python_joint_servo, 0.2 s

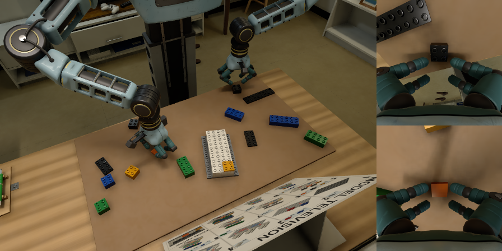R joints 59 58 -93 109 -116 69 33, 390 -232 17, 0 0 -100, -91 -41 0, 32, tips 19 -24 109, 19 24 109, -19 25 109, -19 -24 109. L joints 67 53 -119 140 -137 73 -8, 218 154 34, 0 0 -100, -28 -96 0, 33, tips 19 25 109, 19 -25 109, -19 -25 109, -19 25 109. Torso joints 739. Base. Camera 879 -294 682, -62 22 -75, 39 92 -5
right.servo_j([1.032, 1.007, -1.619, 1.911, -2.032, 1.211, 0.579])
right.gripper.move(0.032)
right.move_thumb(0.019, -0.024, 0.109)
right.move_index(0.019, 0.024, 0.109)
right.move_middle(-0.019, 0.025, 0.109)
right.move_ring(-0.019, -0.024, 0.109)
left.servo_j([1.172, 0.924, -2.079, 2.435, -2.391, 1.276, -0.146])
left.gripper.move(0.033)
left.move_thumb(0.019, 0.025, 0.109)
left.move_index(0.019, -0.025, 0.109)
left.move_middle(-0.019, -0.025, 0.109)
left.move_ring(-0.019, 0.025, 0.109)
torso.move(0.739)
base.move(0.000, 0.000, 0.000)

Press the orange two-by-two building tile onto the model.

right.servo_j([1.013, 0.992, -1.627, 1.884, -2.051, 1.186, 0.578])
right.gripper.move(0.033)
right.move_thumb(0.019, -0.023, 0.109)
right.move_middle(-0.019, 0.024, 0.109)
right.move_ring(-0.019, -0.025, 0.109)
left.gripper.move(0.032)
left.move_thumb(0.019, 0.024, 0.109)
left.move_middle(-0.019, -0.026, 0.110)
left.move_ring(-0.019, 0.025, 0.110)
